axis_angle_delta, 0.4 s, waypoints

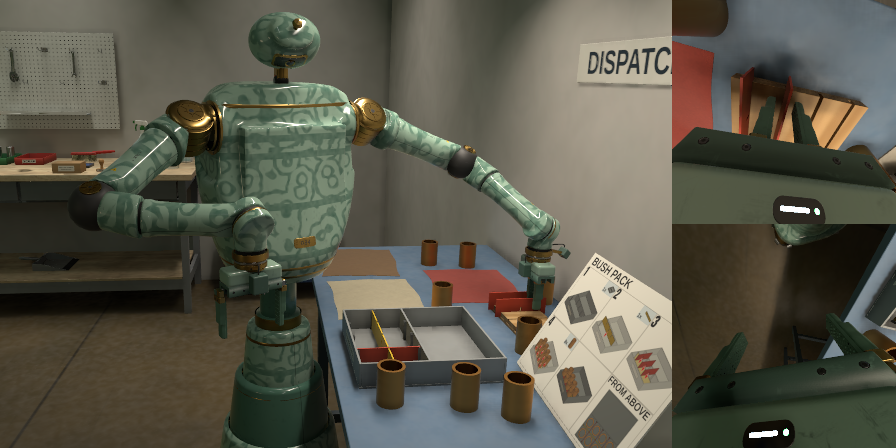R 352 -238 156, 0 0 -100, 0 100 0, 110. L 376 576 45, 0 0 -100, 90 -43 0, 24. Base. Camera 1352 -695 634, -81 53 -24, 54 84 1

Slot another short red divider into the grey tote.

right position: 0.0 0.0 0.0
left position: 0.0 0.0 0.0; gripper: 0.0
base: 0.0 0.0 0.0
